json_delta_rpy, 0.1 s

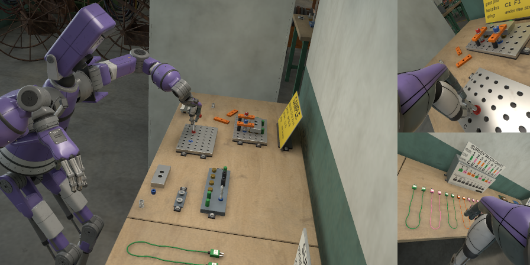R 375 -406 318, 0 0 -100, 92 -38 0, 96, tips 15 -12 123, 21 106 124, 4 106 125, -13 107 122. L 448 482 86, 1 -1 -100, -25 -97 0, 8, tips 16 -31 125, 15 -64 125, 7 -43 74, -10 -40 66. Base. Camera 939 -1139 954, -24 84 -48, 95 31 7

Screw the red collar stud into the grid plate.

{"left": {"position": {"x": 0.3, "y": 0.4, "z": -0.2}, "rotation": {"roll": 0.0, "pitch": -0.1, "yaw": 11.6}, "grip": 0.07}}
